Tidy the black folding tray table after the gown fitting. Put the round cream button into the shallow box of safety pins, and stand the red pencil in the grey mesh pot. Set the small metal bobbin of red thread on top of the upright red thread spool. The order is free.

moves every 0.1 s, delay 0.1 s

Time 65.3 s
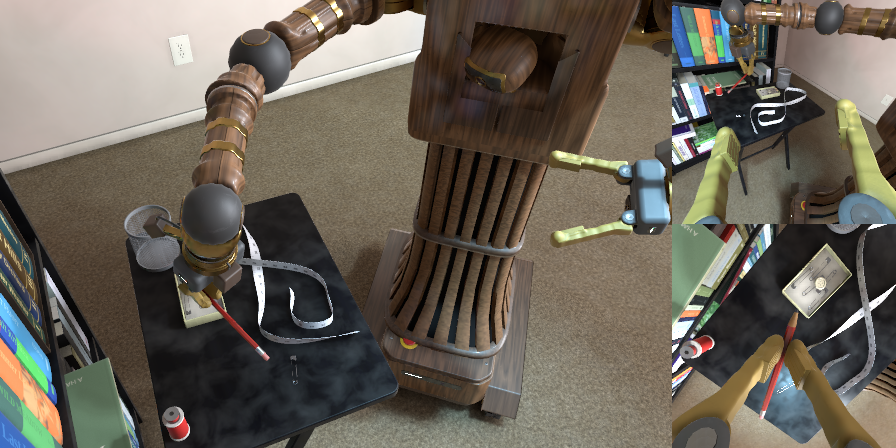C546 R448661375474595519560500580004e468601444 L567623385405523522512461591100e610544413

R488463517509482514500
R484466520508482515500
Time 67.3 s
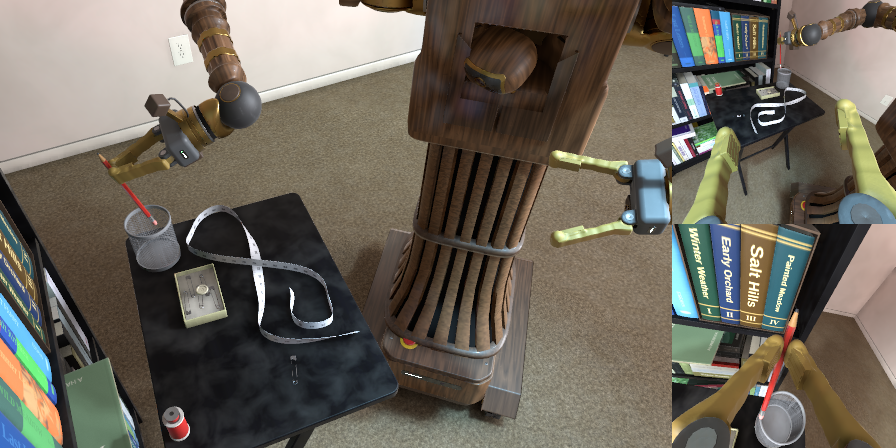C546 R408637416413531462460500592004e441597512 L567623385405523522512461591100e610544413

R487499517498496503500
R493499510
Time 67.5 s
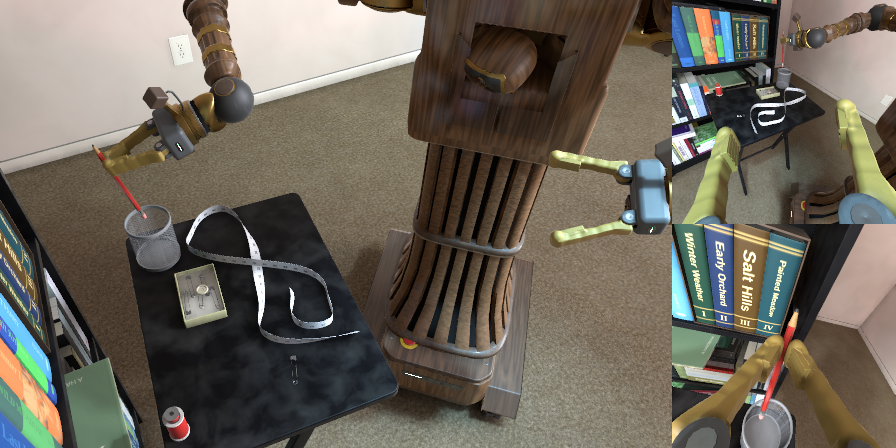C546 R405637419413527458457500590004e442598517 L567623385405523522512461591100e610544413

hold
hold
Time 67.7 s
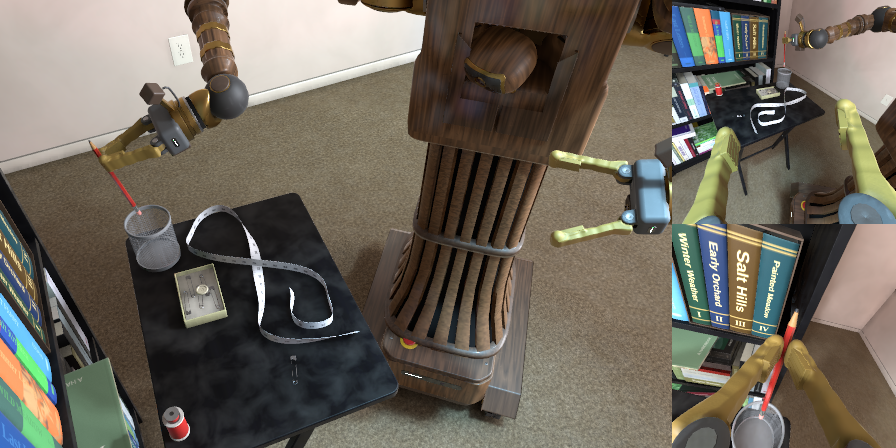C546 R404637421414527457456500590004e442599519 L567623385405523522512461591100e610544413

hold
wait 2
R500508501
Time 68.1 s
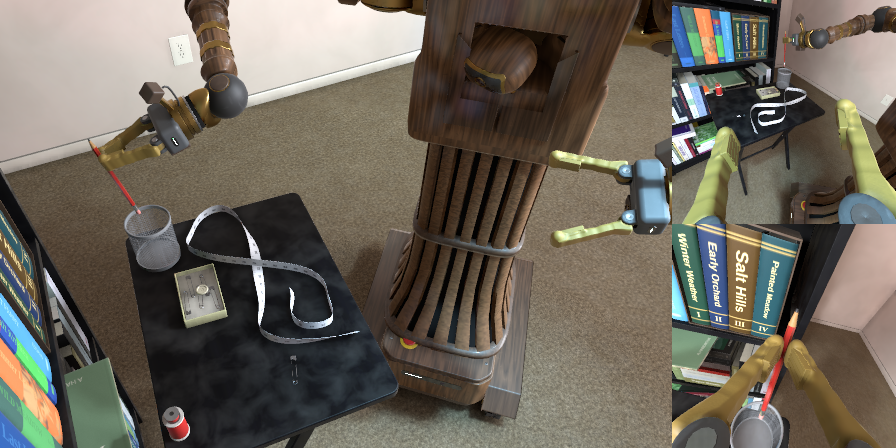C546 R404637421414527457456500590004e442599519 L567623385405523522512461591100e610544413

R499519501
R499534501500500501500
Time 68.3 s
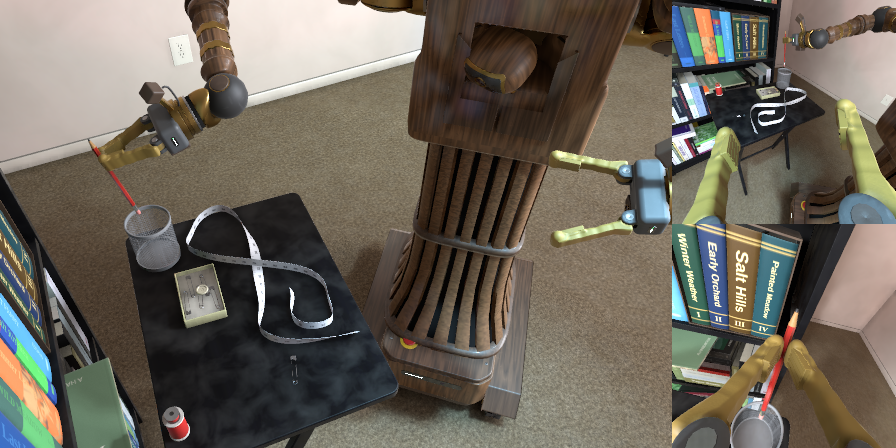C546 R404639421414527457456500590004e442599518 L567623385405523522512461591100e610544413

R499543501
R500547501
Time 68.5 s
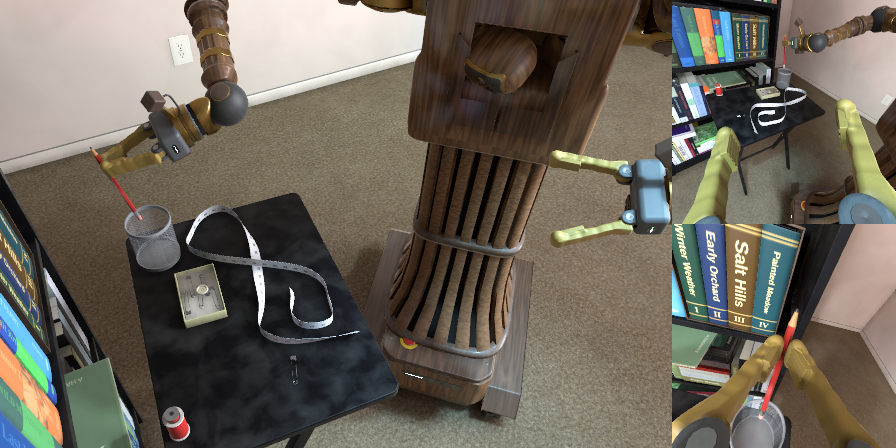C546 R403644420413526457456500590004e441599515 L567623385405523522512461591100e610544413

R500546501
R501539502
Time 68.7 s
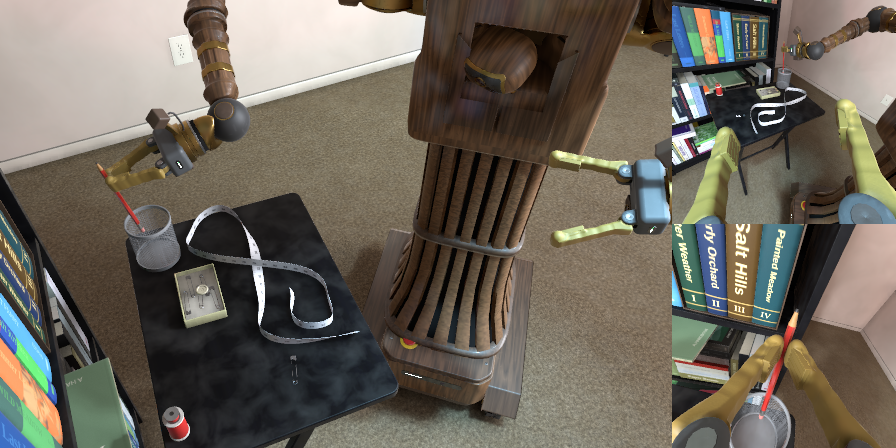C546 R403652420413525457456500590004e441600511 L567623385405523522511461591100e610544413

R501531502
R501522502
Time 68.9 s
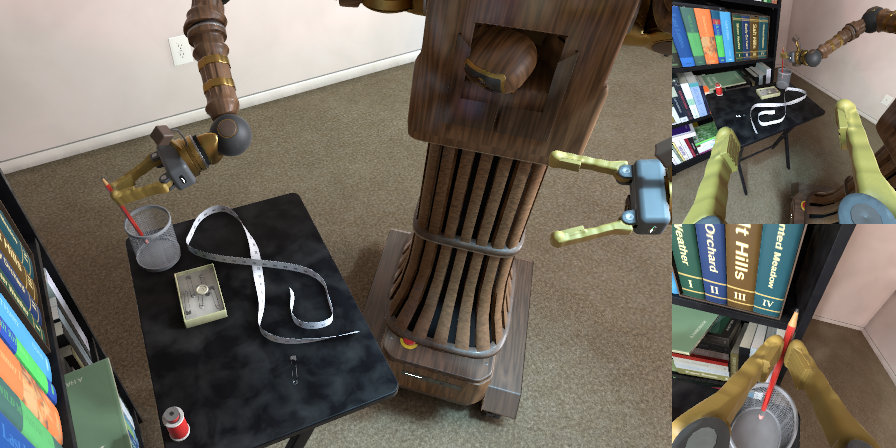C546 R403659420413526457456500590004e441601507 L567623385405523522511461591100e610544413

R501516502
R500510502
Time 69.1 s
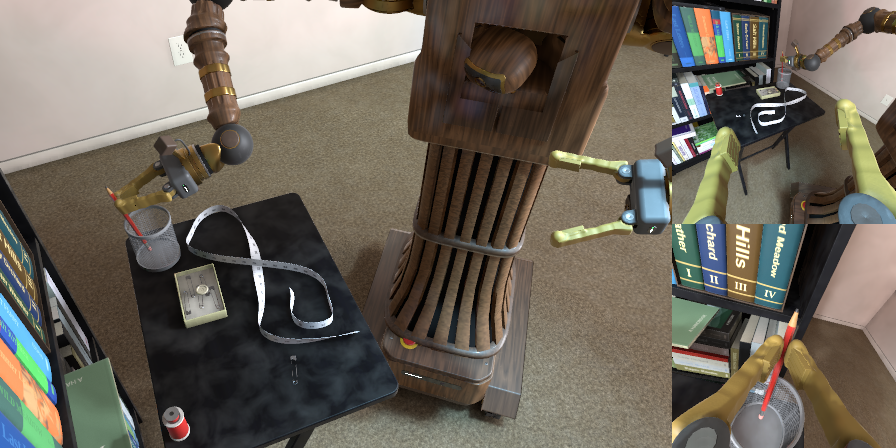C546 R403663420413526457456500590004e441602505 L567623385405523522511461591100e610544413

R500505502500500500534
hold
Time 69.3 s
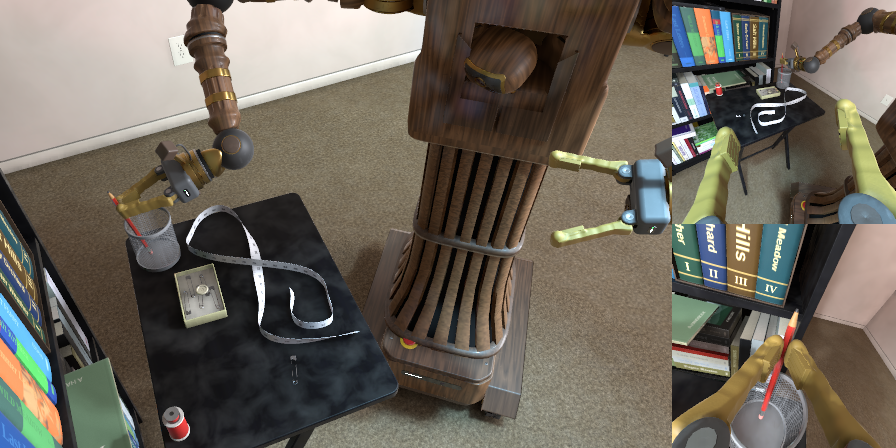C546 R403665420413526457456500590004e441602505 L567623385405523522512461591100e610544413

hold
hold
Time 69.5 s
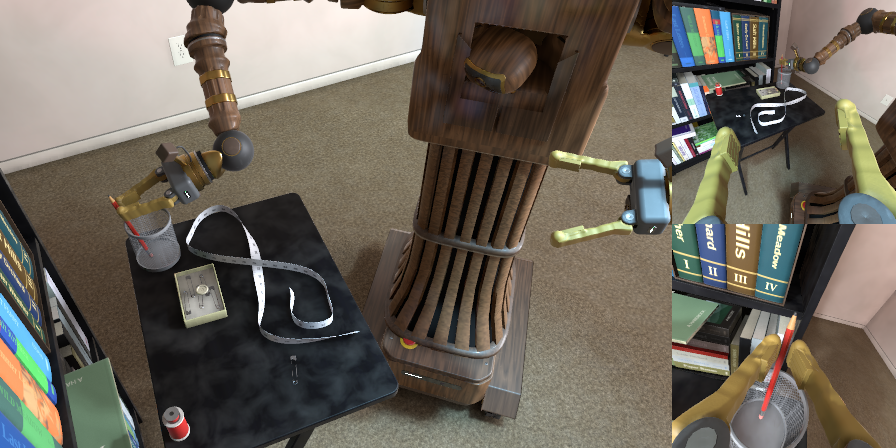C546 R403665421413526457456500590027e441602505 L567623385405523522512461591100e610544413

hold
hold
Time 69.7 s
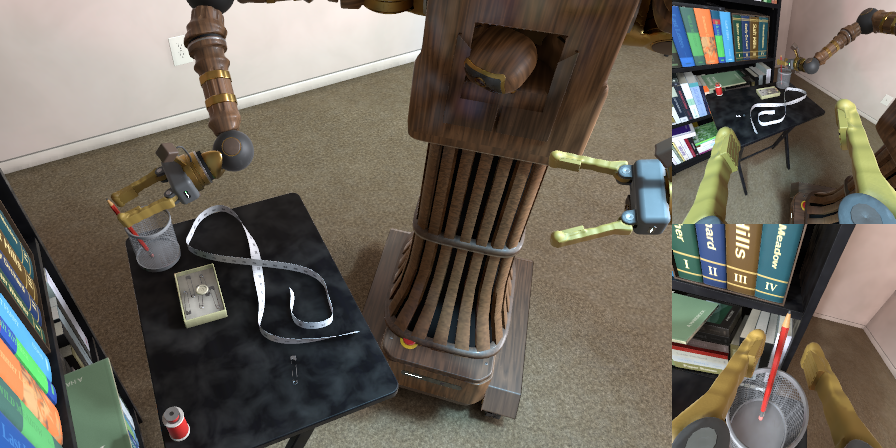C546 R403665421413526457456500590040e441602505 L567623385405523522512461591100e610544413

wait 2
R509494505500500500510
R518487510
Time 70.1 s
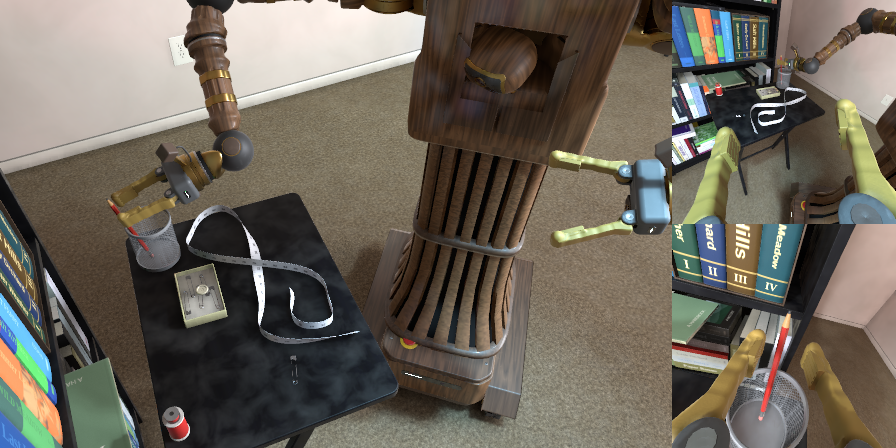C546 R404665421413526457456500590042e441602505 L567623385405523522512461591100e610544413

R527475514
R530465516
